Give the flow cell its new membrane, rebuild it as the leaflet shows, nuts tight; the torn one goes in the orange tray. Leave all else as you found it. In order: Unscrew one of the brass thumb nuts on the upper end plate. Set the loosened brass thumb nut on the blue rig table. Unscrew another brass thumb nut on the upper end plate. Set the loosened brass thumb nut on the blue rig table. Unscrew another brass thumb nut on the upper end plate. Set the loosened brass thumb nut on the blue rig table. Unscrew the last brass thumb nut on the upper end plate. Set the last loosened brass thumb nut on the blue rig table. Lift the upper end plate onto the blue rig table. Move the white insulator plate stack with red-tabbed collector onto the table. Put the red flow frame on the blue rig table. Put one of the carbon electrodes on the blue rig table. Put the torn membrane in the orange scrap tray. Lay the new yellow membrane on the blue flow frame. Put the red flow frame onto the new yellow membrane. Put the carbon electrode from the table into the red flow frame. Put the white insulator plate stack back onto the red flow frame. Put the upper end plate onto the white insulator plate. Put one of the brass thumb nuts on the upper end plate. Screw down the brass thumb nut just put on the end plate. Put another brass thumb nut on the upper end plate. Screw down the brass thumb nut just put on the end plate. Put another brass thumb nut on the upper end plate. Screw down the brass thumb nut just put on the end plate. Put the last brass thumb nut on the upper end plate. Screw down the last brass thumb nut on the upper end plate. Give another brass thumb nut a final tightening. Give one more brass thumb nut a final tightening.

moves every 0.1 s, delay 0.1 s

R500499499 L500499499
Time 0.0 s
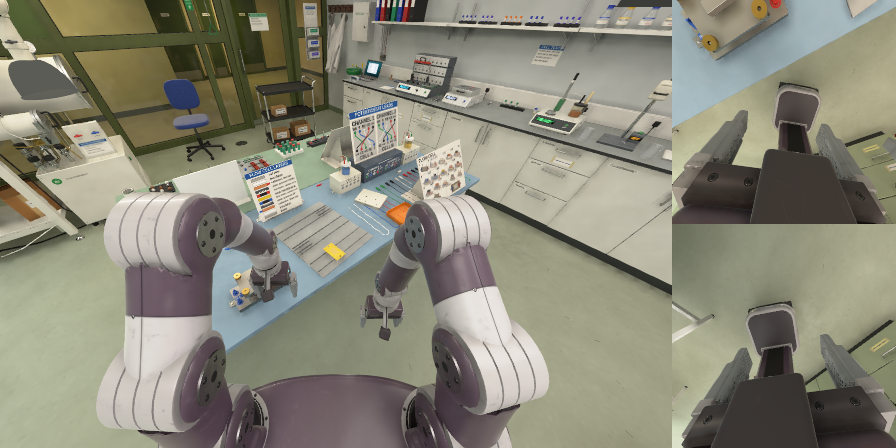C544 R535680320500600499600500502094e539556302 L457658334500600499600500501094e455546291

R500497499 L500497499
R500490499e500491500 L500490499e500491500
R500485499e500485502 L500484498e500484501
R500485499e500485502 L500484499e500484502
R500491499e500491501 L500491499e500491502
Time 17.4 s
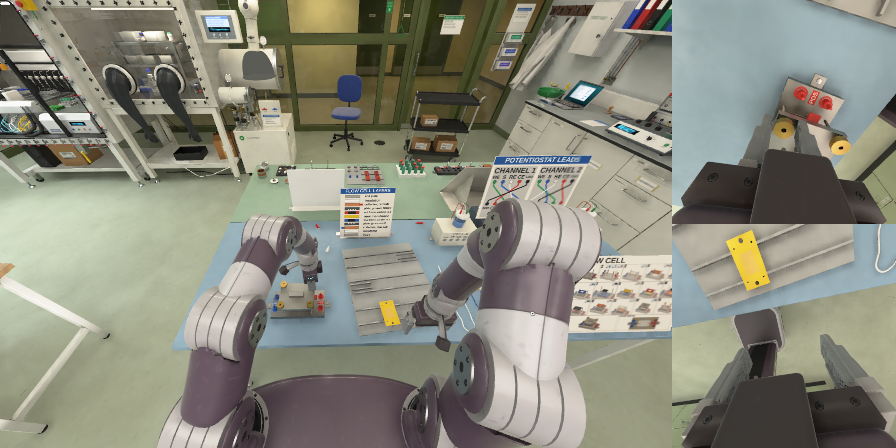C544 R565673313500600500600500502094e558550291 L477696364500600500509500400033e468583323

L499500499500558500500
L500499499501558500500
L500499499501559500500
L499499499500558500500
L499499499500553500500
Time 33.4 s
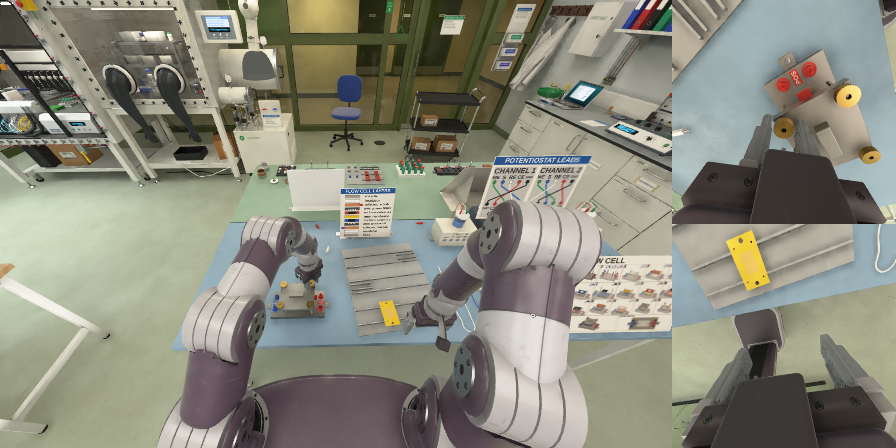C544 R565674313500600500600500502094e558550291 L477696364500600500427500431032e468583322

L500499499500554500500
L500499499500533500500
L499499499500511500500
hold
hold
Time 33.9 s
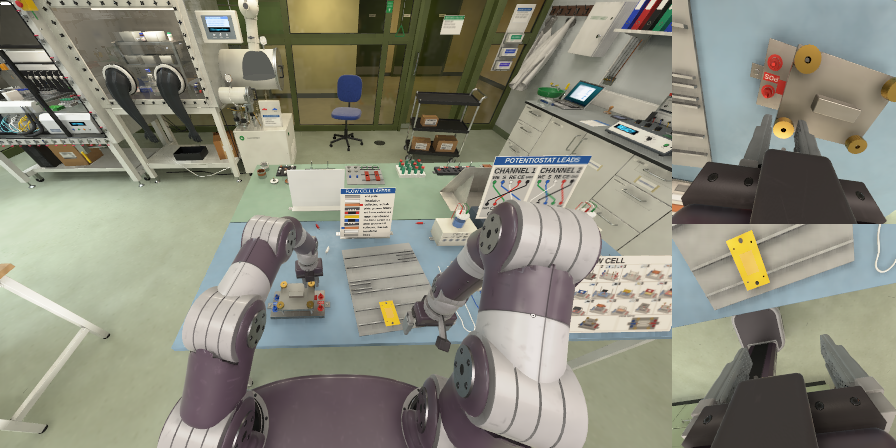C544 R565674313500600500600500502094e558550291 L477696364500600500401499488032e468583322

L500499499501475499487
L500499499501451499500
L499499499500443500500
L499499499500443500500
L499499499500443499500
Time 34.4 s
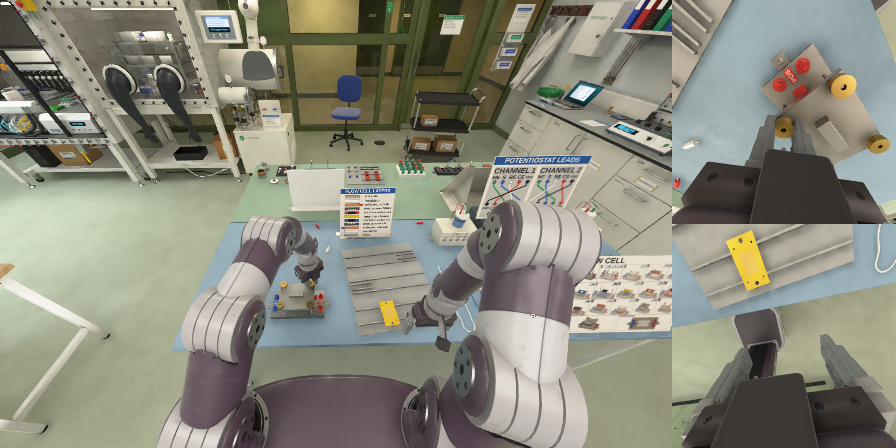C544 R565674313500600500600500502094e558550291 L477696364500600500432500426025e468583322

L500499499500444499494
L500499499500442500500
L500499500500443500500
L500498500500443499500
L499498500500443499500
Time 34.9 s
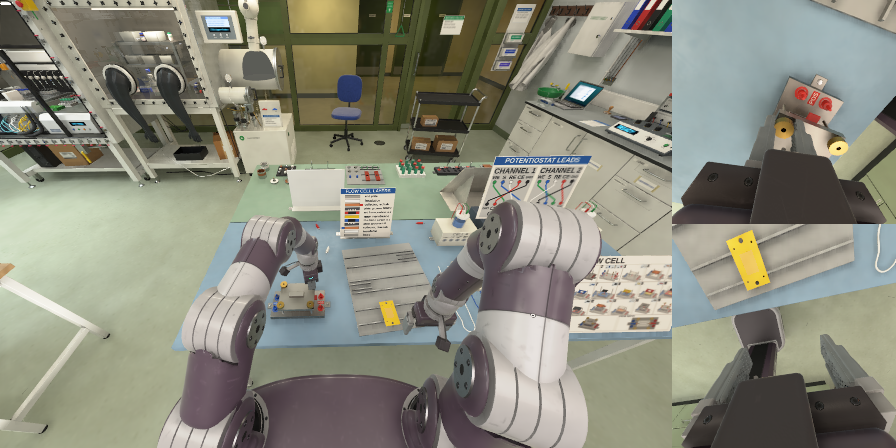C544 R565674313500600500600500502094e559550291 L477696364500600500535500406025e468583322

L499498500500443500500
L499498500500443500500
L499498500501443499500
L499498500501443499500
L499498500500443500500
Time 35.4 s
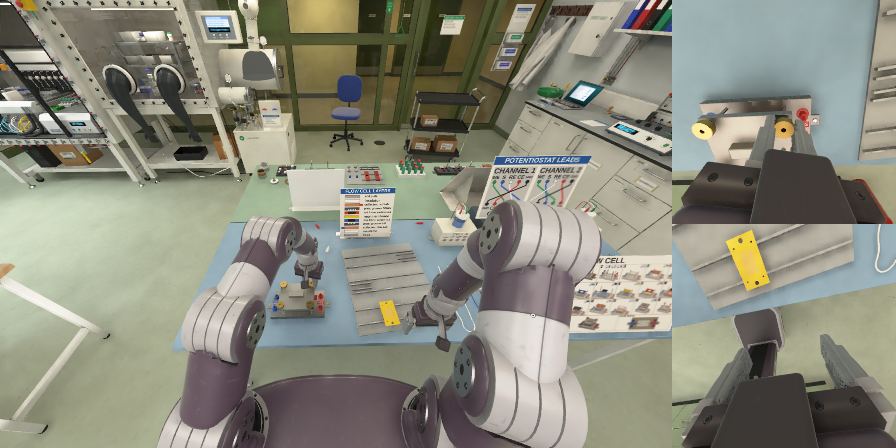C544 R565674313500600500600500502094e558550291 L477696364500600500599500488025e467583322

L499498500500443499500
L499498500501443499500
L499498500500443500500
L499498500500443500500
L499497500501442500500
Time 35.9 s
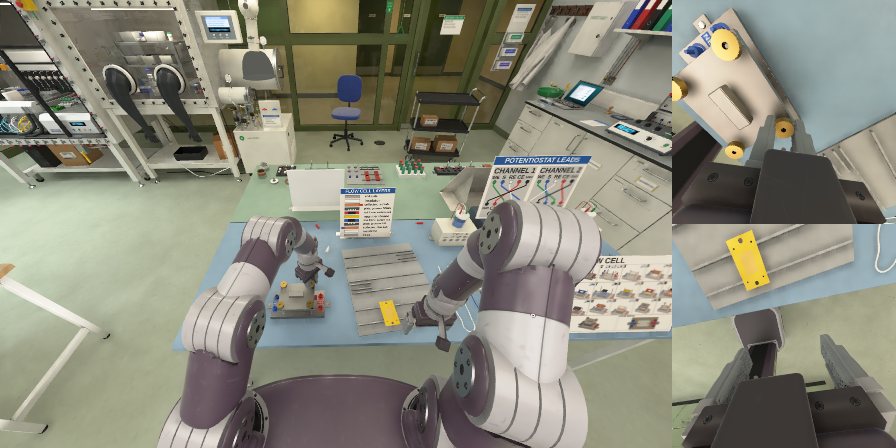C544 R565674313500600500600500502094e558550291 L477695364500600499555501583025e467583322

L499497500501443500500
L499497500501443500500
L499497500501443500500
L499498499501443500500
L499499499500442499500
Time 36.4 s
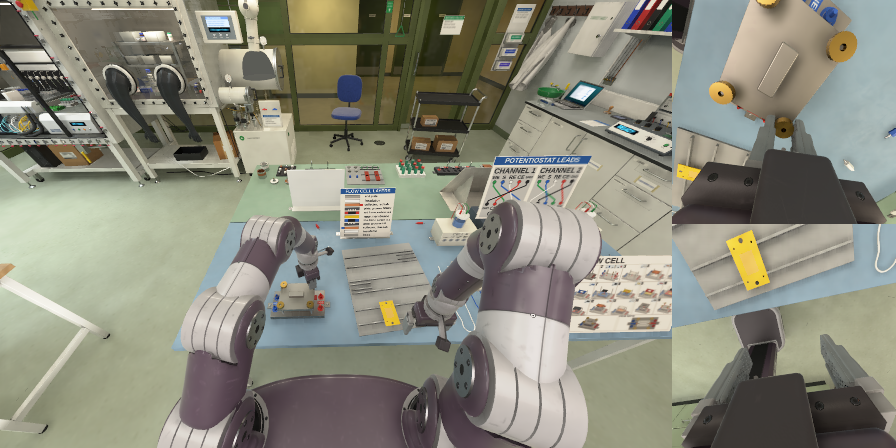C544 R565674313500600500600500502094e558550291 L477695365500600500451500587025e468583322

L499499499500447499500
L499499499500468500500
L500499499500490501500
hold
hold
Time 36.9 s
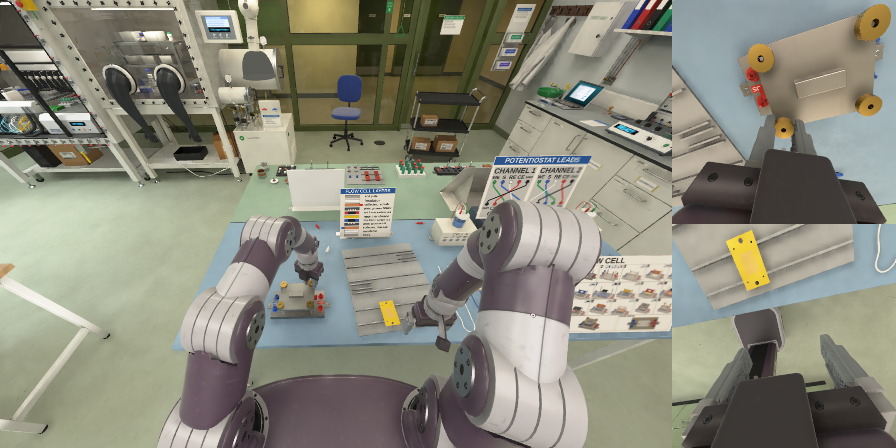C544 R565674313500600500600500502094e558550291 L477695364500600500409500542025e467583322

L499493499500517500500
L499486499500533500500
L501482503500536500500
L504482507500535500500
L505489509500542500500
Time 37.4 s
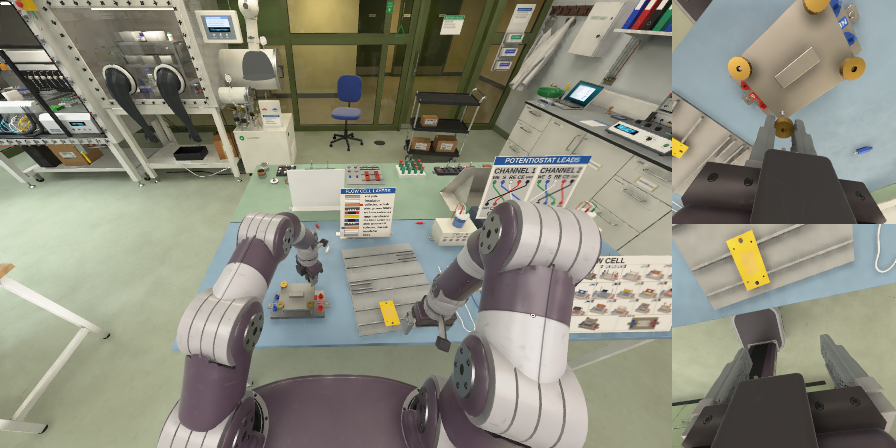C544 R565674313500600500600500502094e559550291 L478689366500600500437500578025e467580321

L505496511500550500500
L506499512500553500500
L506499513500554500500
L506500513500554500500
L506500513501554500500
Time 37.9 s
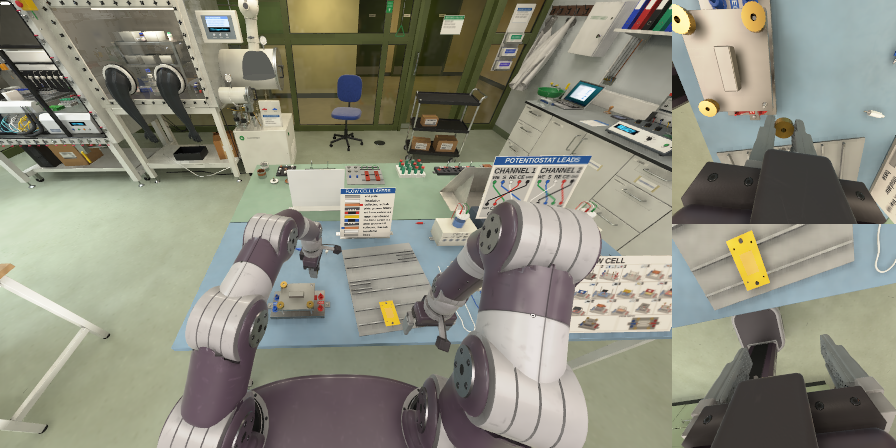C544 R565674313500600500600500502094e558550291 L481687373500600499528501596025e469582322

L506500512501555500500
L506500512500554500500
L505502511500554500500
L504507509500551500500
L503523507501533500500
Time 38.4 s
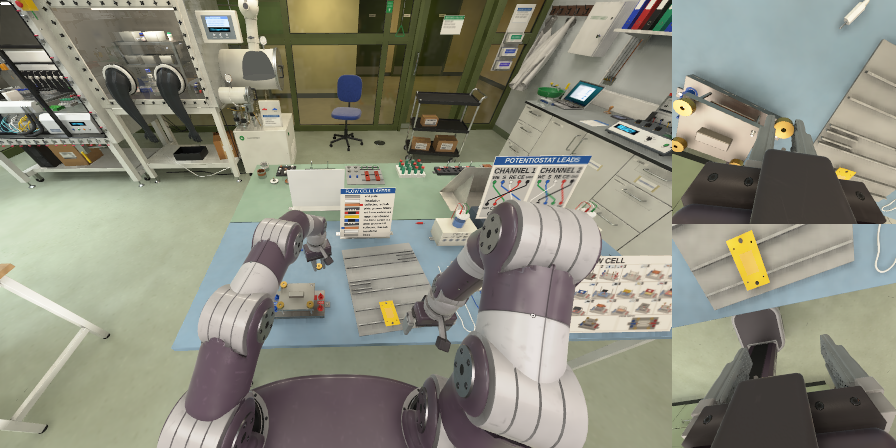C544 R565674313500600500600500502094e558550291 L484689380500600499597500524025e470588326

L502538505501514500500
L501543503501504500500
L500541501
L499533499
L499523498
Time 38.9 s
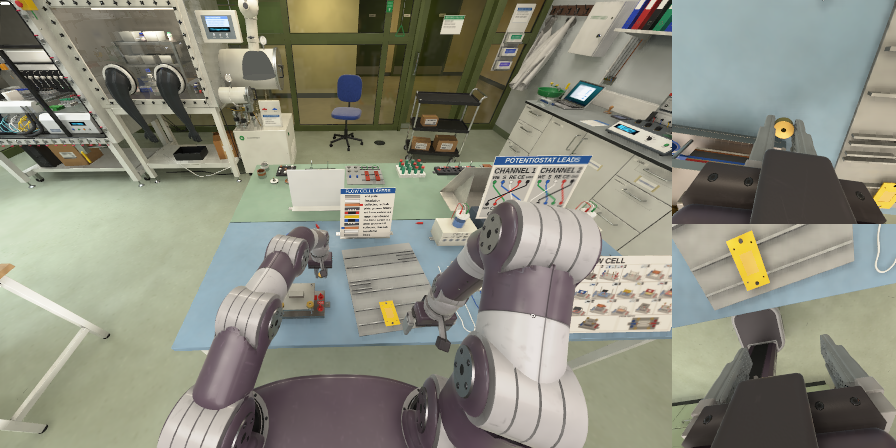C544 R565674312500600500600500502094e558550290 L486709382500600499600500502025e472606330

L499517499
L499512499
L499506498
L500501499
hold
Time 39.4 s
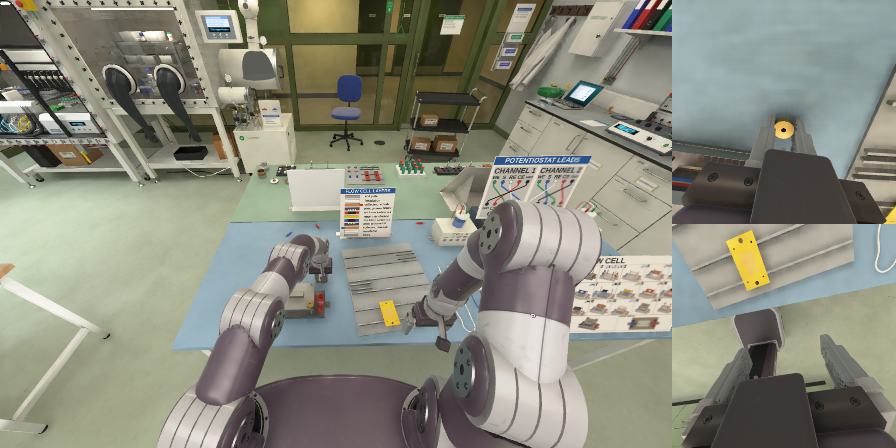C544 R565674313500600500600500502094e558550291 L486716382500600500600500502025e472613330

hold
L499500499500500500513
L499499499
hold
hold
hold
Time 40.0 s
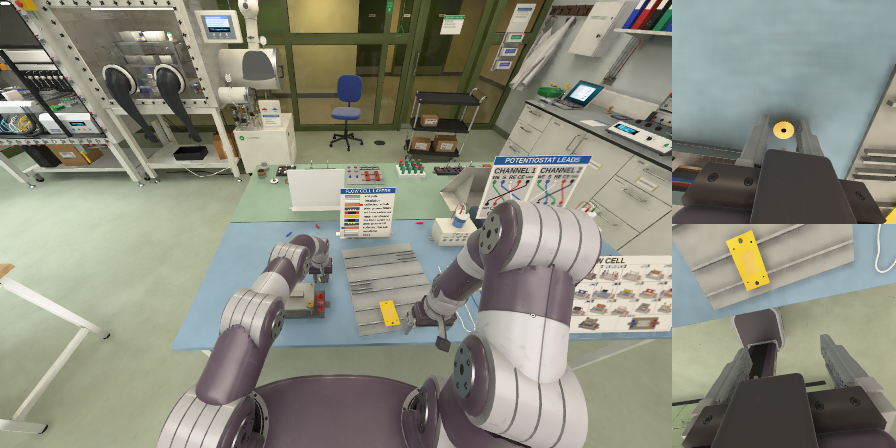C544 R565674313500600500600500502094e558550291 L485716382500600500600500502038e472613330

L500486499
L500473499
L500463499
L499458498
L497454497
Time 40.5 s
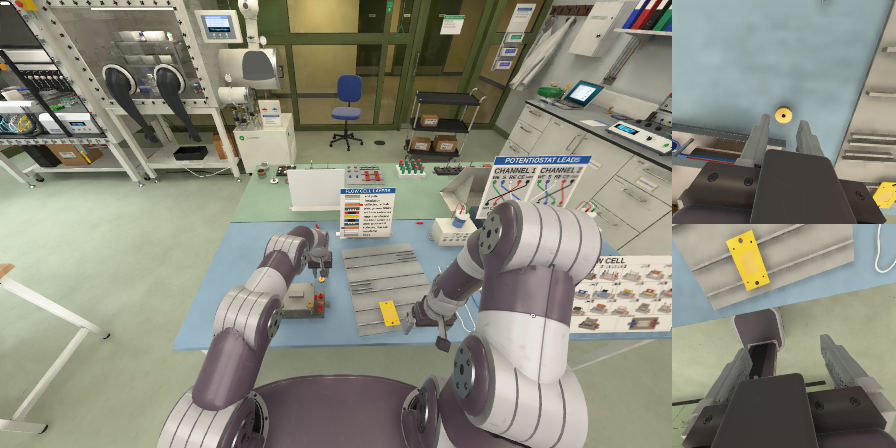C544 R565674312500600500600500502094e558550291 L486704382500600500600500502038e472604329

L495456494499504500500
L488471486499522500500
L481485479499541500500
L478495474499549500500
L476498473500550500500
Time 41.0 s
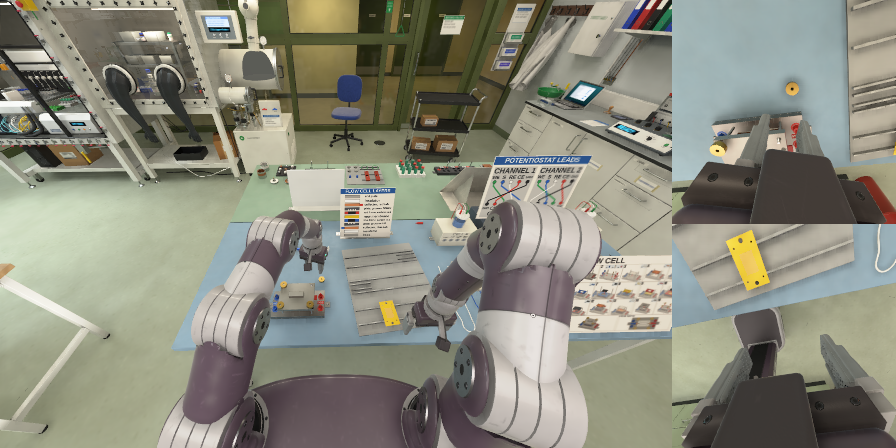C544 R565674313500600500600500502094e558550291 L480689375500600500592500461038e469586325

L475499472500550501500
L475499471500551501500
L475498471499550501500
L475498472499549501500
Re500500499 L476499473500549501500e487486494
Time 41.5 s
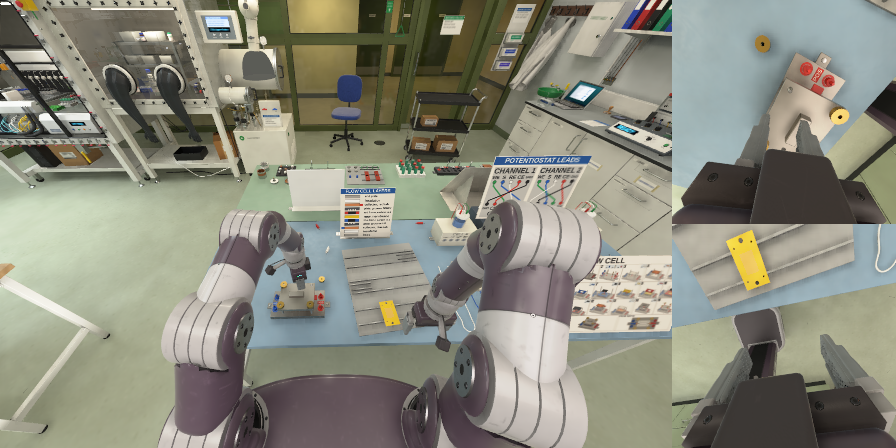C544 R565674313500600500600500502094e559550291 L466688360500600500521500402038e461576318

L476499473500550501500
L476499472500550501500
L476501472499548501500
L481507478499539501500
L486514483500532501500
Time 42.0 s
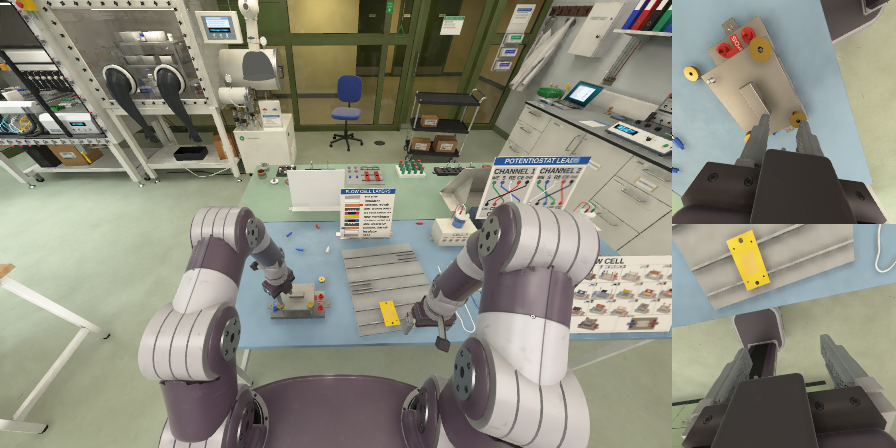C544 R565674313500600500600500502094e559551291 L453689346500600500434500425038e454570314

L492518491500531500500
L498518497500531500500
L500511499500520501500
hold
hold
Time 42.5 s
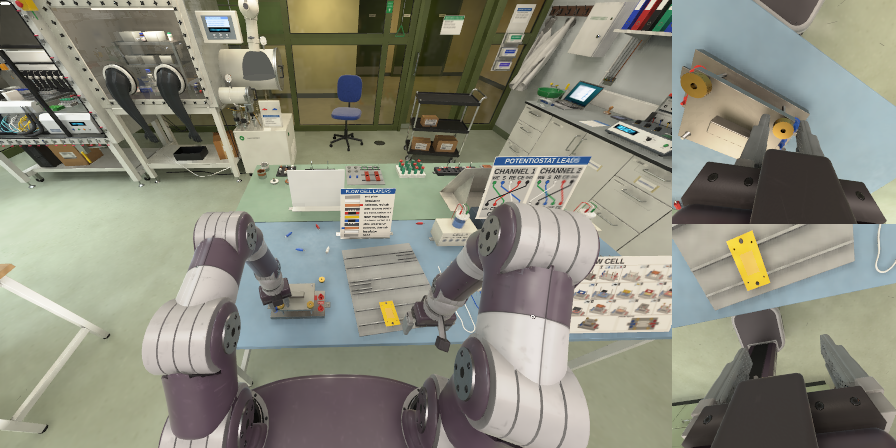C544 R565674313500600500600500502094e559551290 L451697343500600500407499464038e451575316

hold
L500499500500475499478
L500498500500450499500
L499498499500443500500
L499498499500442500500
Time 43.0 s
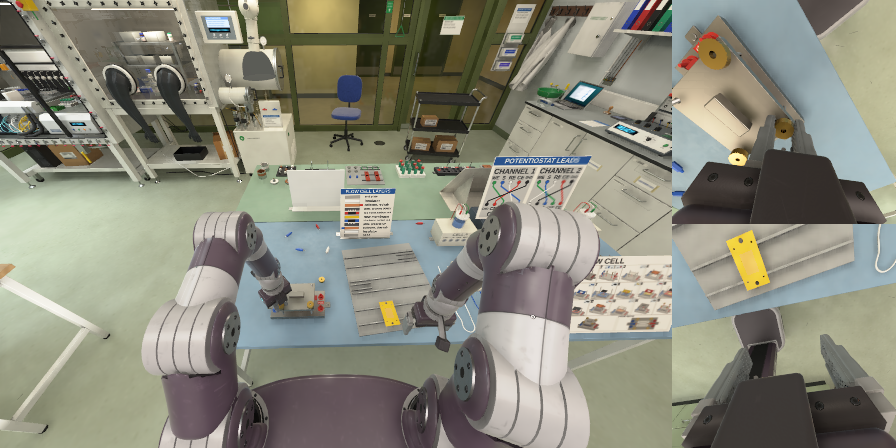C544 R565674313500600500600500502094e558551291 L451697343500600500435500424025e451575316

L499498499500442500500
L499498499500441500500
L499498499500441500500
L499498499500442500500
L499498499500442500500
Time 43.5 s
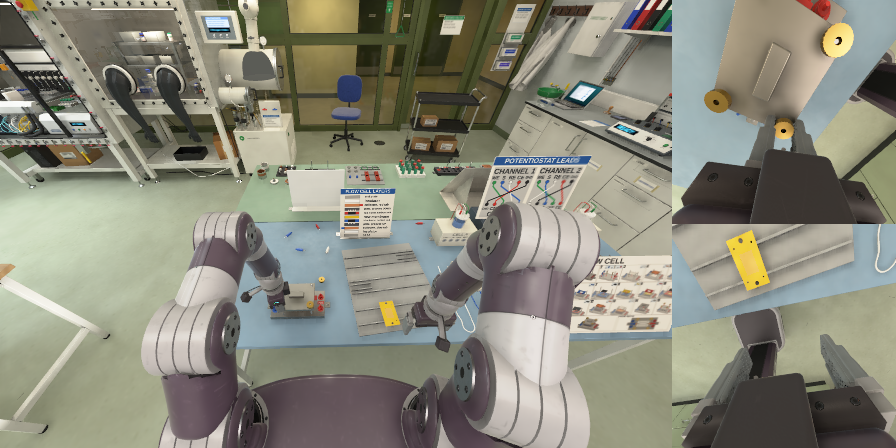C544 R565674313500600500600500502094e558551290 L451697343500600500540500408024e451575316

L499498499500442500500
L499498499501442500500
L499498499501442500500
L499498499500442499500
L499498499500441499500
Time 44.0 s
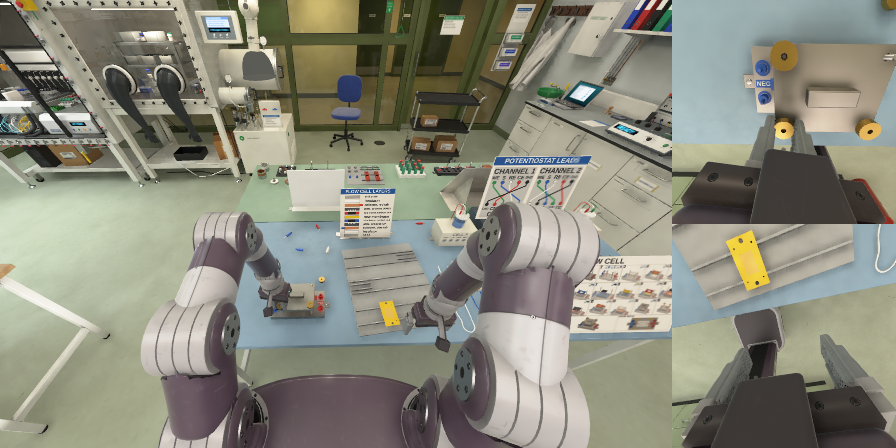C544 R565674313500600500600500502094e558551290 L451697343500600500600500496024e451575316

L499498499500442500500
L499498499500442500500
L499498499501443499500
L499498499501442499500
L499498499500441500500
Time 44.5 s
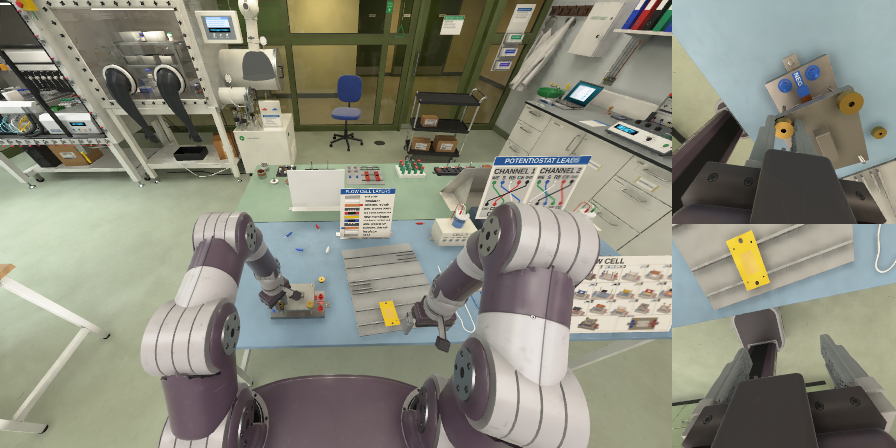C544 R565674313500600500600500502094e558551290 L451697343500600500548500588025e451575316

L499498499500441500500
L499498499500442500500
L499499499500442500500
L499498499501441500500
L499498499501450500510
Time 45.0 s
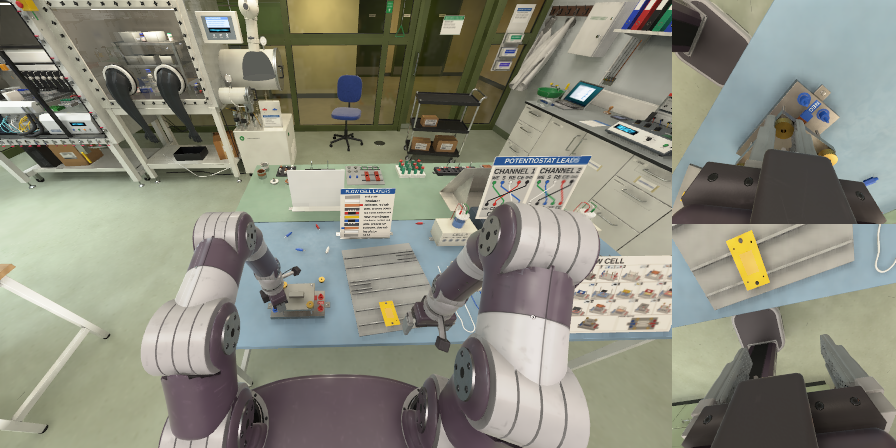C544 R565674313500600500600500502094e558551291 L451697343500600500441500581024e451575316

L499499499500491500508
L499499499500536500500
L500499499500555500500
L500499499500558500500
L500499499500559500500
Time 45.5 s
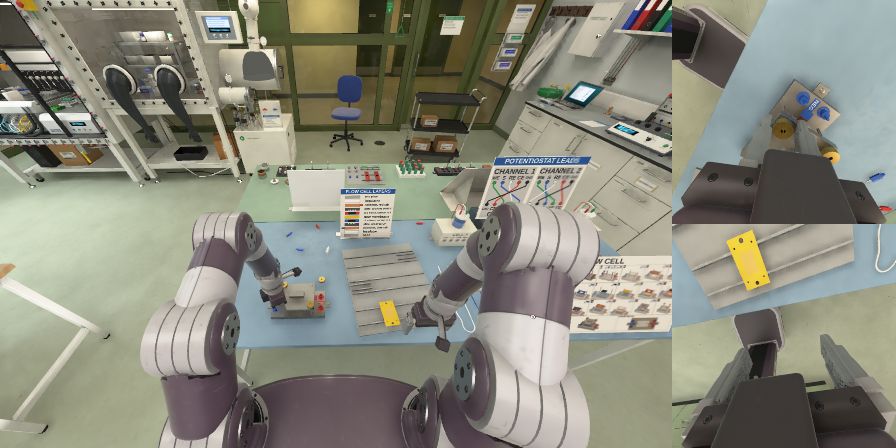C544 R565674313500600500600500502094e559551291 L451697343500600500467500594033e451575316

L500499499500559500500
L500499499500558500500
L500500499500558500500
L500500499500558500500
L500499499500558500500
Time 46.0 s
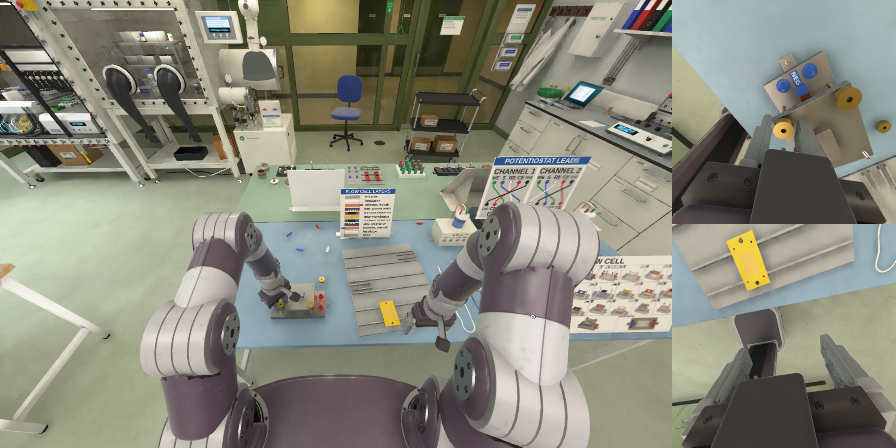C544 R565674313500600500600500502094e559551291 L451697343500600500571500570033e451575316

L500499499500558500500
L499499499500557501500
L499499499500557501500
L500499499500558500500
L500499499500558500500
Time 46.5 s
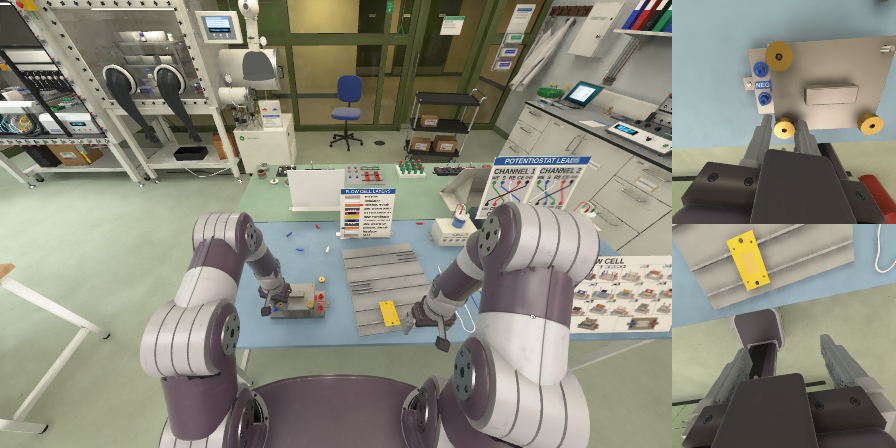C544 R565674313500600500600500502094e559551291 L451697343500600500594500466033e451575316

L500499499500558500500
L500499499500558500500
L500500499500558500500
L500500499501558501500
L500499499501559501500
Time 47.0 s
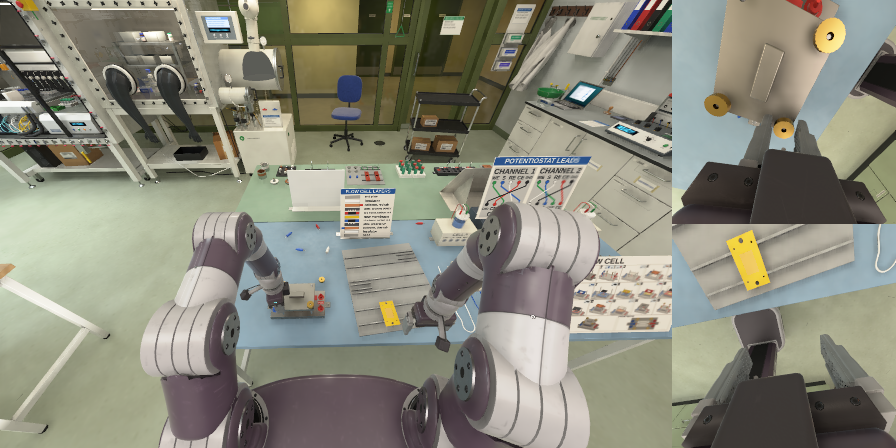C544 R565674313500600500600500502094e559551291 L451697343500600499511499401033e451575316

L499499499500558500500
L499499500500558500500
L500499500500558500500
L500499499500553500500
L500499498500533500500
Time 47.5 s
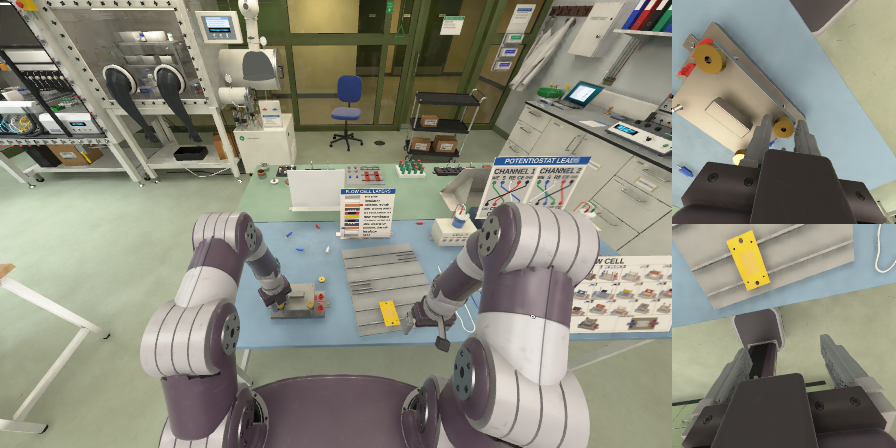C544 R565674313500600500600500502094e559551291 L451697343500600500416500446032e451575316

hold
L500499499501501500500
hold
L500500499500500500500
L500500499500496500486
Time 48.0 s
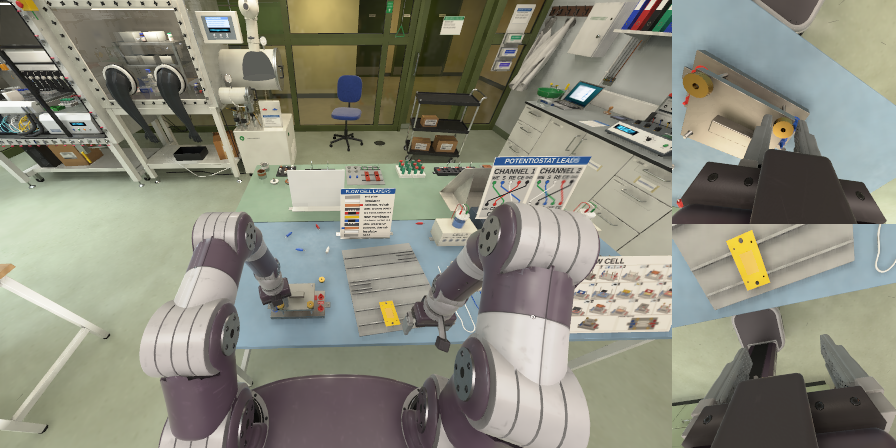C544 R565674313500600500600500502094e559551291 L451697343500600500407500464032e451575316

L500499500500475500500
L499499499500453500500
L499499499500444500500
L499499499500442500493
L500499499500442499500
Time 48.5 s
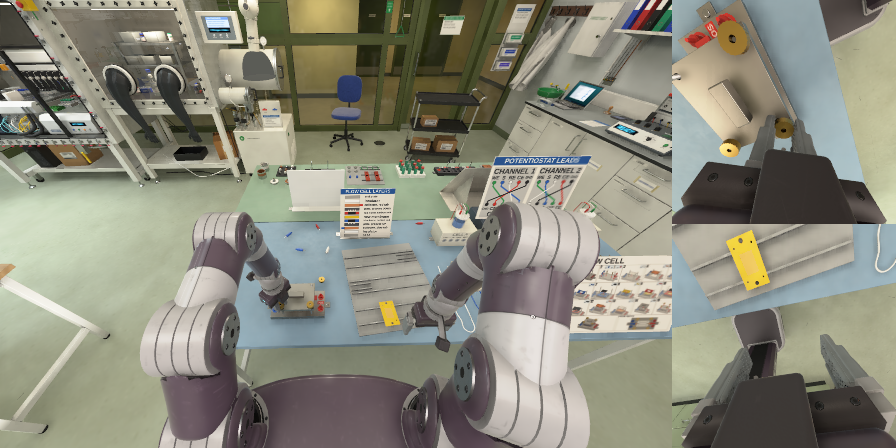C544 R565674313500600500600500502094e558551291 L451697343500600500453500412025e451575316

L500499499500442499504
L500499499500441500500
L499499499500442500500
L499499500500442500500
L499499500500442500500
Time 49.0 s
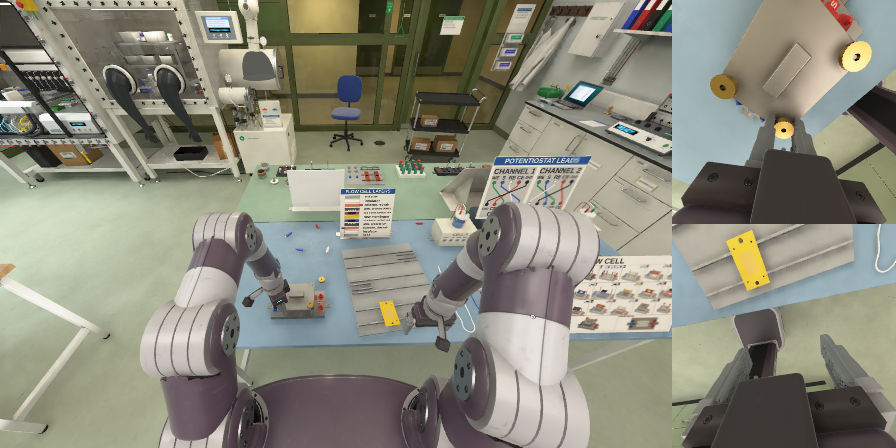C544 R565674313500600500600500502094e558551291 L451697343500600500559500419025e451575316

L500499500501442499500
L499499500501442499500
L499499500500442499500
L499499500500441500500
L499499500500442500500
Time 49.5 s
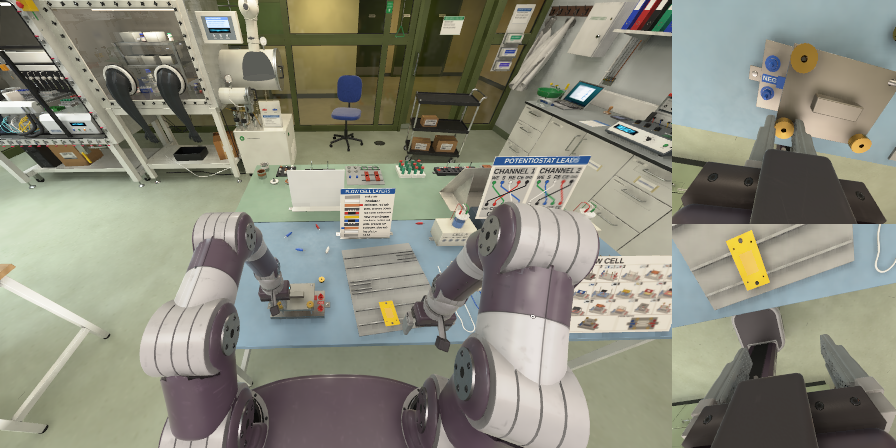C544 R565674313500600500600500502094e558551291 L451697343500600500598500519025e451575316

L499499500501442499500
L499499500501441500500
L499499500500442500500
L499499500500442499500
L499499500501442500500
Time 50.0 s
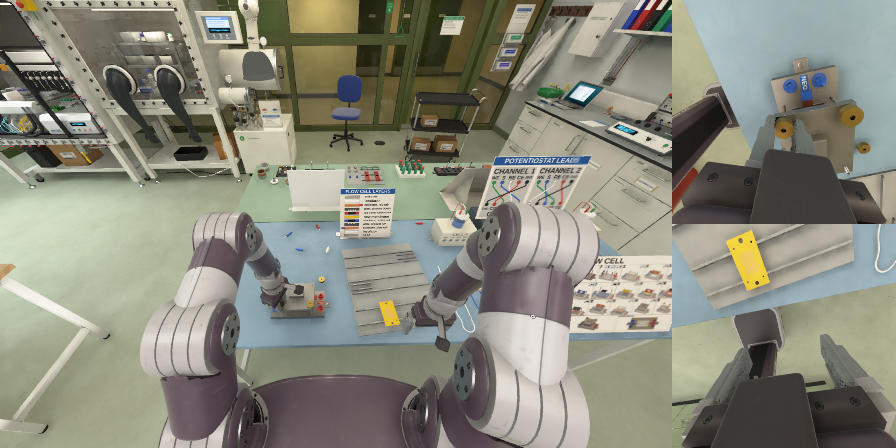C544 R565674313500600500600500502094e558551291 L451697343500600499526501597025e451575316

L499499500501442500500
L499499499501442500500
L499499499501442500500
L499499499500449500510
L499499499500491500508
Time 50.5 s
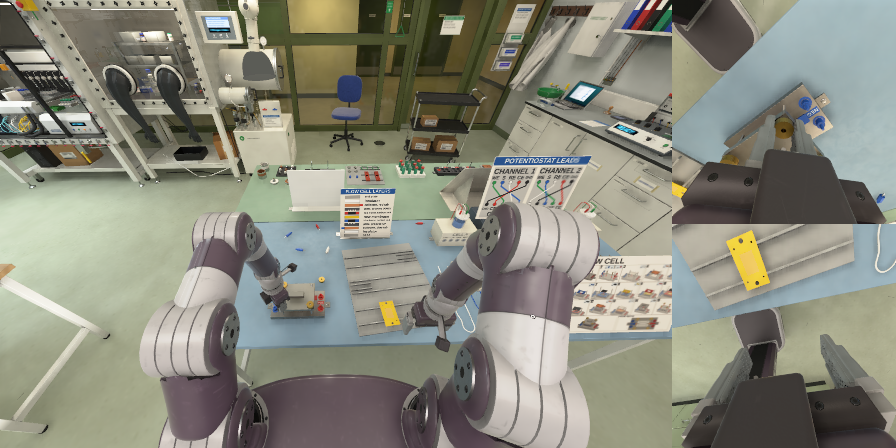C544 R565674313500600500600500502094e558551291 L451697343500600500426500567030e451575316

L499499499501536500500
L500499499501555500500
L500499499500558501500
L500499499500558501500
L500499499500559500500
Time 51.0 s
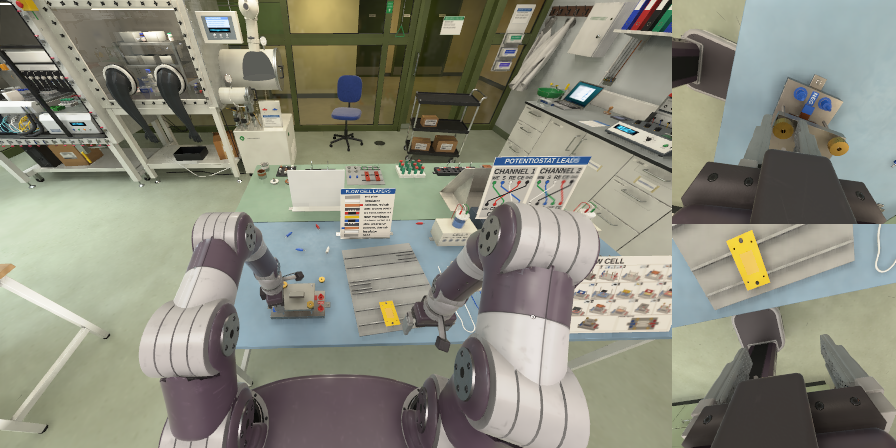C544 R565674313500600500600500502094e559551291 L451697343500600500489500599033e451575316

L500499499500559500500
L500499499500558500500
L500500499500558500500
L500500499500558501500
L500499499500559501500
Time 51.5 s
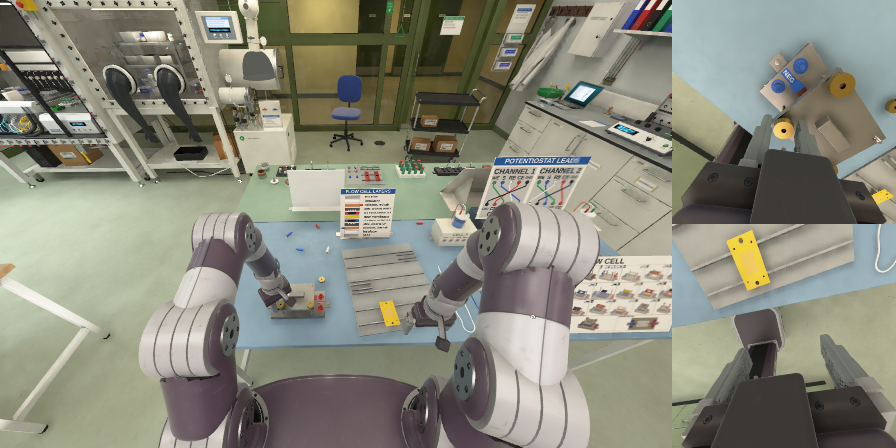C544 R565674313500600500600500502094e559551291 L451697343500600500585500553033e451575316

L500499499500558500500
L499499499500558500500
L499499499500559501500
L500499499500559501500
L500499499500558500500
